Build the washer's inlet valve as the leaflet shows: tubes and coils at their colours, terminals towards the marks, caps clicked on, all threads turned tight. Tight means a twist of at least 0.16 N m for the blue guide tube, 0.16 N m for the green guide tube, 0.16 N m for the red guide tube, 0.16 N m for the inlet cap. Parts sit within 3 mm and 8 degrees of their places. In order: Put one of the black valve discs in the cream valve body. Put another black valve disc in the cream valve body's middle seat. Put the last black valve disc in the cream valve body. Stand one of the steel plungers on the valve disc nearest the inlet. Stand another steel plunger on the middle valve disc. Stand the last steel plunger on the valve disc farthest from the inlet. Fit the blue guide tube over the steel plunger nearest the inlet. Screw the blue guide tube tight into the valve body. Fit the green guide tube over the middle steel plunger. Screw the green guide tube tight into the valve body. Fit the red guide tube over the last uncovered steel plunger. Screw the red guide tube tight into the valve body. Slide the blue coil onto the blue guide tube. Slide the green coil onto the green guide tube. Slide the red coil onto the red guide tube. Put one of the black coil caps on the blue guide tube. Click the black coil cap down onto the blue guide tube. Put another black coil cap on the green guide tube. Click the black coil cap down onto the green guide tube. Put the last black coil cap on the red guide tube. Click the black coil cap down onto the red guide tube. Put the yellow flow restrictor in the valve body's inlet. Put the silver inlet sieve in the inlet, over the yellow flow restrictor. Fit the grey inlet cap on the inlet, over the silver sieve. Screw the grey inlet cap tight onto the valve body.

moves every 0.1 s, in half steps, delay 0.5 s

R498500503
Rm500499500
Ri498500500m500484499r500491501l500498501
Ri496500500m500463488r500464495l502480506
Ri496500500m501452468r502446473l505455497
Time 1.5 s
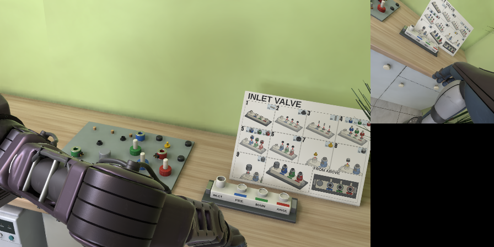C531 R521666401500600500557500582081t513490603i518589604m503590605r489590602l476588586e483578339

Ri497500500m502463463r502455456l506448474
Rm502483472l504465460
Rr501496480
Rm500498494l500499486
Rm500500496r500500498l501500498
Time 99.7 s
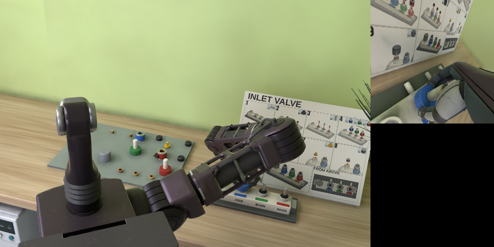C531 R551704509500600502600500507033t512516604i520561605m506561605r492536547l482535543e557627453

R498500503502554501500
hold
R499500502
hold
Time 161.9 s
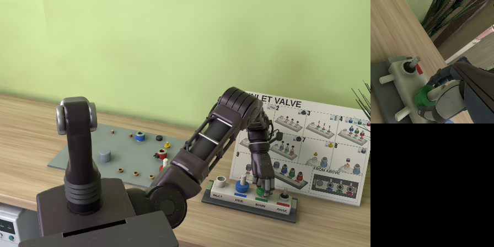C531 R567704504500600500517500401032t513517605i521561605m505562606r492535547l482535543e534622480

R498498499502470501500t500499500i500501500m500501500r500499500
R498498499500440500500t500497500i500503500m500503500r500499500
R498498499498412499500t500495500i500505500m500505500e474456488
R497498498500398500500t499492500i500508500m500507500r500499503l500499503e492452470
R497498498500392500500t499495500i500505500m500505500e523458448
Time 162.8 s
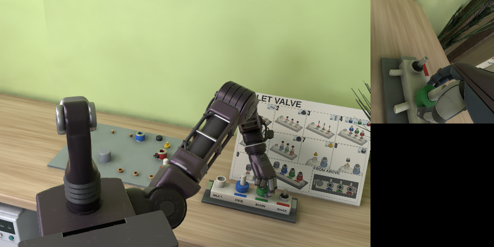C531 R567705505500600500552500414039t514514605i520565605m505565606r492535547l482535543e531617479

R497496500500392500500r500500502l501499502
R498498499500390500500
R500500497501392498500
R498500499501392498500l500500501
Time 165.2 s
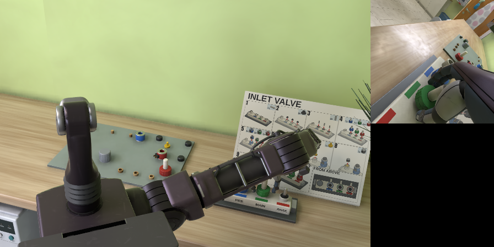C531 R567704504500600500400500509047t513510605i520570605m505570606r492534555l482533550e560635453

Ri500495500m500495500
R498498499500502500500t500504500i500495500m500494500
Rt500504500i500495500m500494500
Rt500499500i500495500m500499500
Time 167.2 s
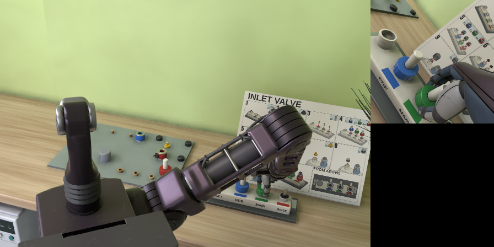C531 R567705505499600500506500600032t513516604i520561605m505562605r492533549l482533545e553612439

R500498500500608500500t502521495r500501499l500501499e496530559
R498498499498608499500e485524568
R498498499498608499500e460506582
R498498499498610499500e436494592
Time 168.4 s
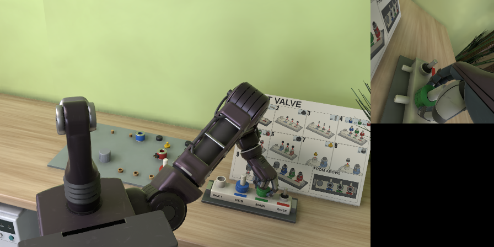C531 R567705504500600500567499426032t513516604i521561605m505561605r492535547l482535543e537616473

Rt501514497m500492498
Rt501511498i499495499m500494499
Rt500504499i500498499m500498499e496502505
R498498499500496500500t500499500i500501500m500501500
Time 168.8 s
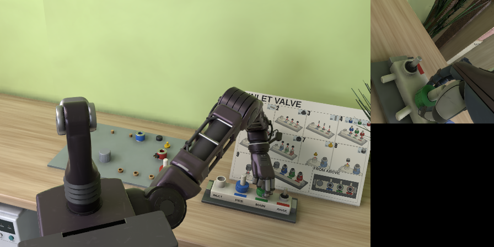C531 R567705505500600500518500402032t513516604i521561605m505562605r492535547l482535543e535623480

R498498499500470500500t500497500i500503500m500503500
R498498499500440500500t500495500i500504500m500504500
R497498498500414500500t499493500i500506500m500507500r500498502l500499503
R498498496500398500500t499495500i500504500m500504500r500497503e491450471
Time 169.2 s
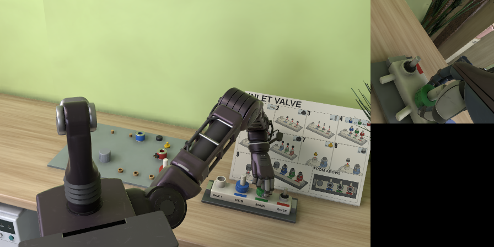C531 R567705505500600500517500401033t513516604i520562605m506562605r492536547l482535543e535623480

R500496497500392500500t499498500r500499505l501498505e514456453
R498498499500392500500r500500503l500500503e536466437
R498500499500392500500r500500502e550478428
R498500499501392498500r500500502l500500501
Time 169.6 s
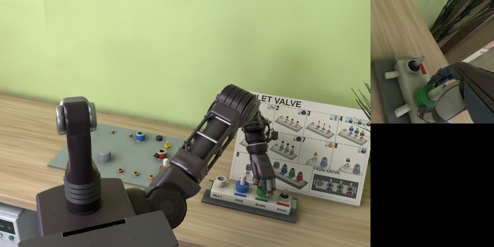C531 R567705505500600500537500407039t514514604i520565605m506565606r492536547l482535543e533620479

R497498500501392498500l500500501
R497496500501390498500r500500502
R498498499500392500500r500500502l500500501
R500500497500392500500
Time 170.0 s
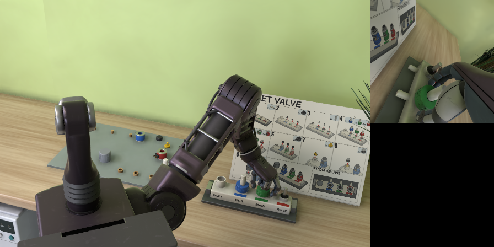C531 R567705504500600499591500458047t513509604i520569605m506569605r492534552l482533547e535610470

R501500498500392500500l501499501
R500498500501392498500r500500501
R500498500501392498500
R500498500500392500500
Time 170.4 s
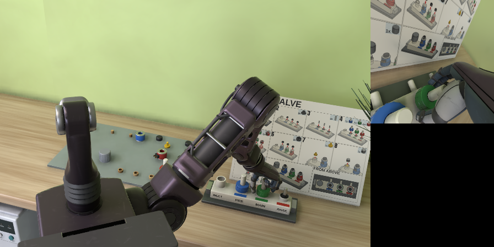C531 R567705505500600500594500535047t513509604i520569605m506569605r492534554l482534548e541606457

R500500500500390500500
R498500499500390500500
R497500500500390500500
R497498500500392500500
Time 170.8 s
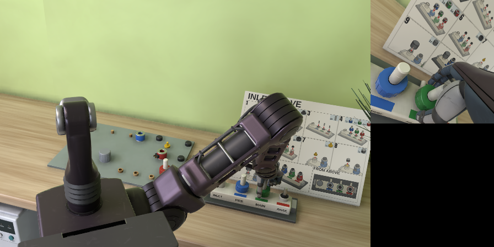C531 R567705505500600500542500591047t513509604i520569605m506569605r492534555l482533550e550609442

R497498500500392500500
R497500500497396500500
R497500500497422500500
R496500499499452502500
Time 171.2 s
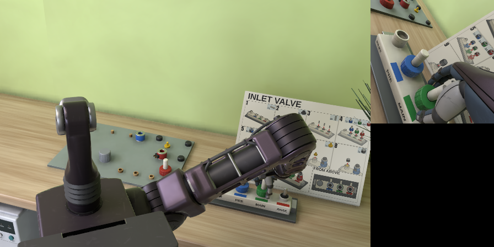C531 R567705504500600500465500594047t513509604i520569605m506569605r492534556l482533550e557617438

R496498499500466500500
R497498498500468500500e495518524
R496498499500472500500e487502535
R496500502
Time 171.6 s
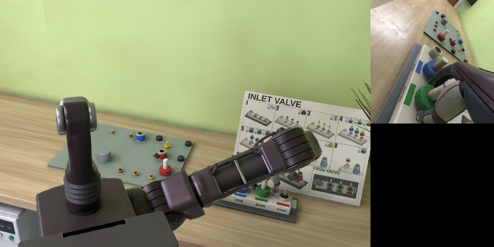C531 R567705504500600501409500542047t512509604i520569605m506569605r492534556l482533550e561630446

hold
R496500499500500500500
hold
Rt500505500i500495500m499495500
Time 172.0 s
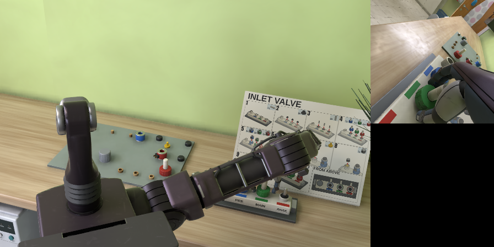C531 R567705504500600500401500513047t513509604i520569605m506569605r492534556l482533550e561635451

R497500500
Rt500505500i500495500m500495500
R497500500500502500500t500504500i500495500m500495500
Rt500504500i500495500m500495500
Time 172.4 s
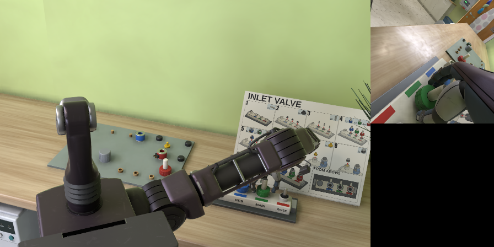C531 R567705504500600500400500506047t513509604i520569605m506569605r492534556l482533550e559635454

Rt500499500i500495500m500499500
R498498499500512500500t501508499m500496499r500500499
R498498499500540500500t502520496i499492498m500491497r500500498l500500498
R498498499500568500500t502525493i498490497m500489496r500500497
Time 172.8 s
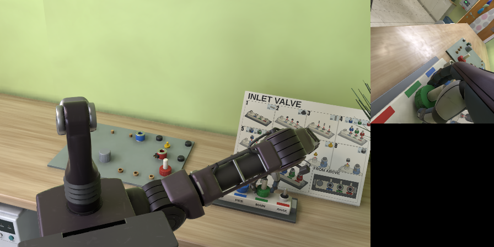C531 R567705505500600500400500506038t513514604i520565605m505564605r492534556l482533550e559635454

R498498499500590500500t502521495m500491497
R498498499500600500500t503525493i498487497m500488496r500500498l501500498
R497498500500606500500t504527492i498485497m499486496r500500498
R497498500500606500500t504530490i498484496m499485495r500500498l501500498
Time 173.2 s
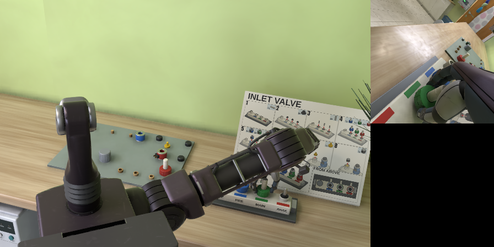C531 R567705505499600500400499509035t513514605i520562606m505562606r492534555l482533550e559634454

R497498500500606500500r500500498l500500498
R497498500500604500500r500500498
R497498500500606500500r500500498l500500498
R497498500498606499500
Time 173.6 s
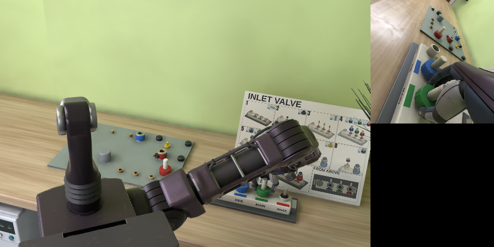C531 R567705505499600500422500563032t512516604i520562605m505561605r492533553l482533548e558623446

R497498500498604499500
R497498500500604497500t505530490r500501499l500501499
R497498500501604498500
R497498500500606500500e492512551
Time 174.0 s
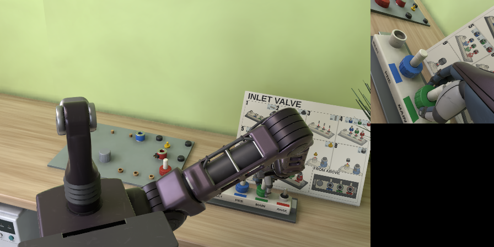C531 R567705505499600500487500599032t512516604i520561605m504560605r492533550l483533545e554613439

R496498502500604500500
R496498502500606500500r499501499l500501499
R497498500500604500500e494532560
R497498500500600500500e473516572
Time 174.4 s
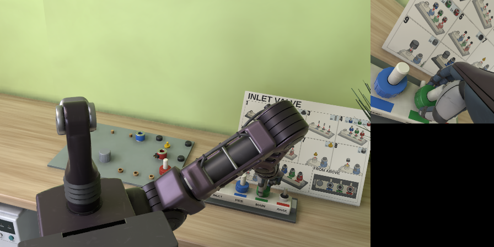C531 R567705505500600500559500581032t512516604i520561605m504560605r492533549l482533544e552611441

R497498500498590499500e455500576
R496498502500576500500e449496570
R497498500500562500500t504530490r500501499e454498556
R496498499500552500500e463502545
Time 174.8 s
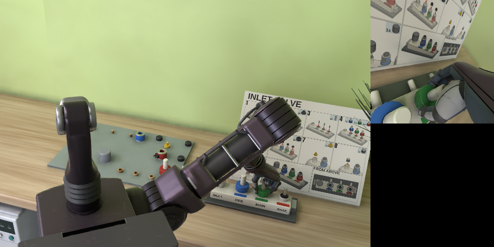C531 R567705504500600500598500518032t512516604i520561605m504560605r492534548l482534543e551614451

R496498499500548500500e474510536
R497498498502548501500e478512531
R497498498502548501500t510529490m500484494e476514532
R496498499500550500500e479518532
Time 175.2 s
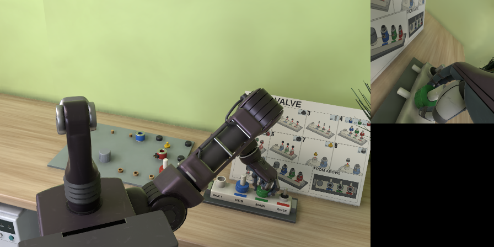C531 R567705505500600500589500454032t511517604i520561605m505561605r491535547l482535543e543615465

R496498499500550500500t513529490
R496498499502542501500
R496498499502524501500t516528491i497484496m498482494
hold
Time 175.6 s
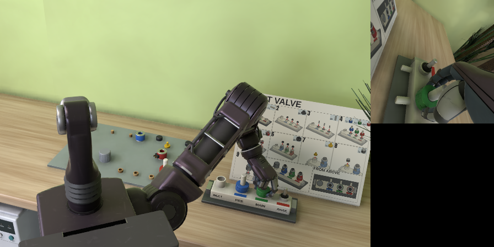C531 R567705505500600500567500426031t507517604i521561605m505562606r491536547l482535542e537616473

R496498499t519529490m497482493
hold
Rt513518496i497490498m498488497
R499498502500504500500t501503500i499498500m502499500
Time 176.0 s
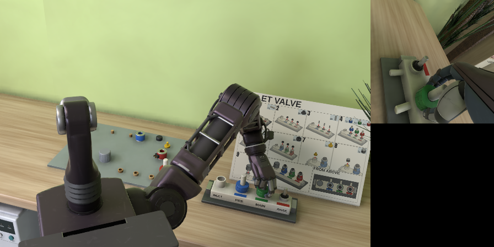C531 R567705505500600500540500408030t504518603i521560605m507562606r491536547l482535542e535620478

Rt498498500i500501500m503504501
Rt499496500i500503500m502505500
R500498500502490501500t501491500i499506500m501508500r500499501l500500501
R498498499502462501500t505490500i499508499m500509499r500498503l500499503
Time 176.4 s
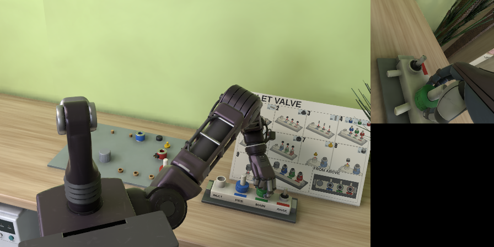C531 R567705504500600500537500407030t506518603i522561605m505561605r491536547l482535542e535620478

R498498499500434500500t506494500i498506499m499506499r500499505l500498505e485466487
R498498496500410500500t506498501i499502500m499500500l500499504
R500498497500398500500t504501501i499499500m499497500r500500502l500500502e507460460
R500498497500394500500r500501503l500500501e530468442
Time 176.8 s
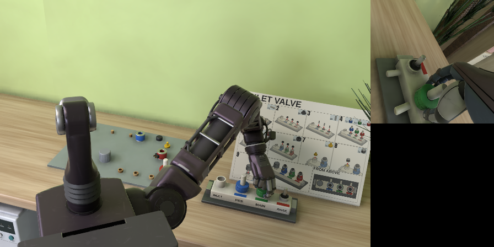C531 R567705505500600500536499407035t504517604i522564606m507565606r491536547l482535542e535621478

R500500497500394500500l500500501e545478431
R498500499501394498500r500500502
R497498500501394498500t501500500r500500501l501500501
R497496500501394498500l501500501
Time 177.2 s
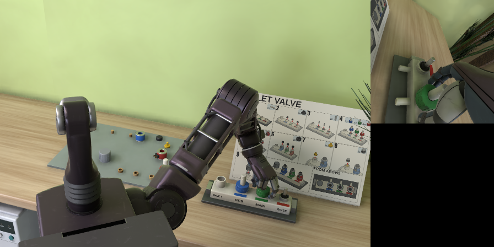C531 R567705505500600500571500429051t510508604i521571605m506572605r492534551l482533547e532614476

R497498500500394500500r500500501
R498500499500396500500l500500501
R500500497501394498500r500499501
R501498498501392498500
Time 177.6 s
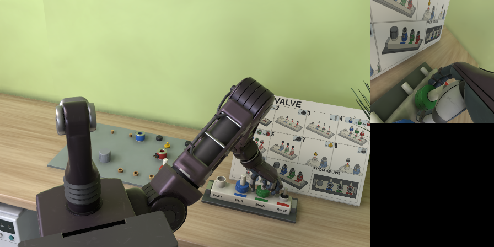C531 R567705505500600500600500498047t512509605i520569605m506569605r492535554l481533548e539608463

R500498500500394500500l500500501
R500498500500396500500
R497500500500400500500
R498500499500410500500
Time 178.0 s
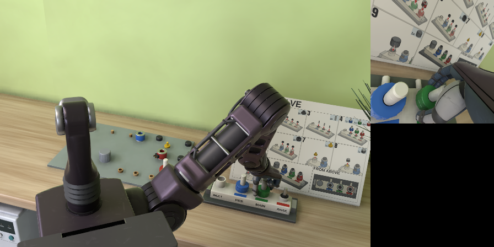C531 R566705505499600500574501568047t513509605i520569605m506569605r492535555l482533549e546607450

R498500499500432500500
R497498500500466500500
hold
R496498499500498500500
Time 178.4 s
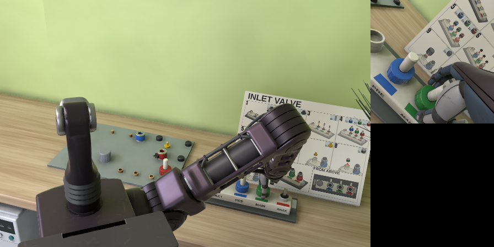C531 R567705505500600500506500600047t513509605i520569605m506569605r492534555l482533550e554612438

hold
hold
hold
hold
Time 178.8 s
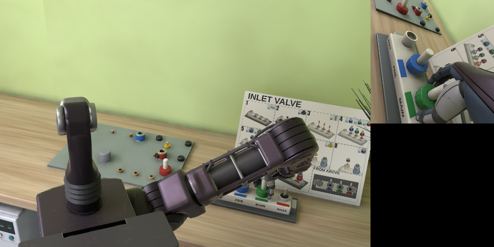C531 R567705505500600500458500591047t513509605i520569605m506569605r492534555l482533550e558619438

R498498503
hold
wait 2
Rt500505500i500495500m500495500
R498500499500502500500
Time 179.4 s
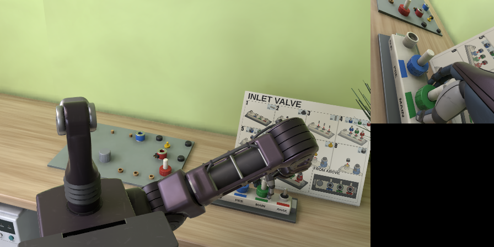C531 R567705504500600500457500590047t513509605i520569605m506569605r492534555l482533550e558619438

Ri500495500m500495500
Rt500504500i500495500m500495500
Rt500504500i500495500m500495500
R498498499500504500500t500504500i500495500m500495500
R498498499500520500500t500506499i499498500m500497499
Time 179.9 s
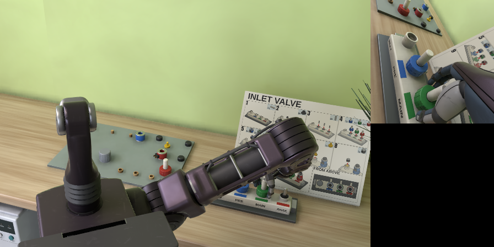C531 R567705505500600500457500590046t513510605i520568605m506569605r492534555l482533550e558619439

R498500499500538500500t501518496i499493498m499492497r500500498l501500498
R498500499500548500500t503528492i498487497m499487495
R498498499500548500500t505529491i498485496m499486495r500500497
R499498502500548500500t507525493i498487497m500488496l500500498
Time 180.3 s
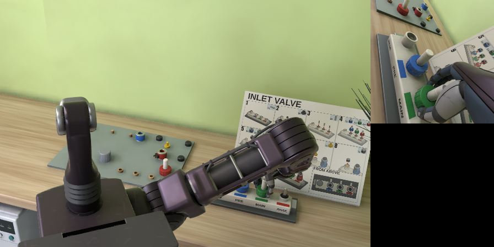C531 R567705505500600500458500591035t513514605i520562605m506563606r492534555l482533550e558619438

R499498502500550500500t510527491i497486496m500486495r500500498
R497498500498550499500r500500498l500500498
R497498500498546499500t514527491r500500498l500500498
R498498499501530498500t517527491m498486495r500500498
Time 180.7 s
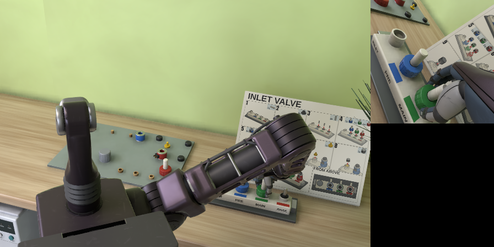C531 R567705505499600500483500599032t509517604i521561605m505562605r492534554l482533548e556616438

Rt519527491r500500498l500501498
hold
Rt518526491i497485496m499490496r500501498l500501498
Rt513520495i498488498m499492498
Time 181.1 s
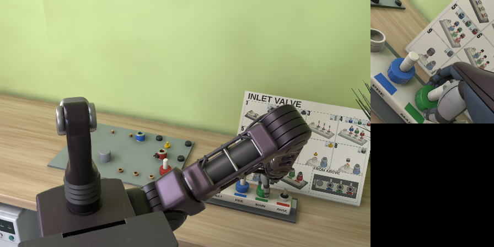C531 R567705505500600500518500598030t503518603i521560605m507561605r492534551l482533546e553612439

R492498501499502502500t505507499i499496499m500497499r500500501l500499500
Rt500499500i500501500m501501500l500500501
Rt500497500i500503500m501503500l500500501
R492498501t501495500i500505500m500505500
R493494500500500500500t506487500i500513500m500513500r500500502l500500501
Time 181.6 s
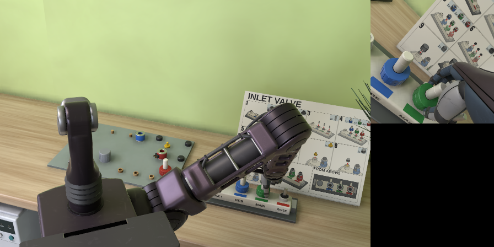C531 R568705504500600501526499596028t506519603i520561605m505559604r492534549l482535544e553611439

R494490501t509487500i500508500m500513500
R497478500t507492501i500504500m500507501l501498503
R499464502t504499501m500501501r500500502l501498503
R497444500
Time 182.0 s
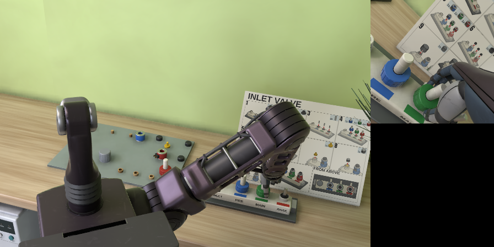C531 R567705505500600500528500596034t504516603i520564605m506562605r492534550l482534544e552611440

R492432501500498500500r500500502
R463436513500490500500m500499500r500500502l500500501
R433452528500482500500t500501500l500500501
R411472537500478500500r500500502l500500501
